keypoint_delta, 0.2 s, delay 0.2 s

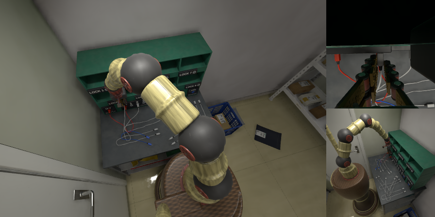R -275 854 536, -5 98 19, 96 0 27, 12. Base. Camera 1824, 0 87 50, 100 0 0

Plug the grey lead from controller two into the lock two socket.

R500501499488500496514500503 B500500500
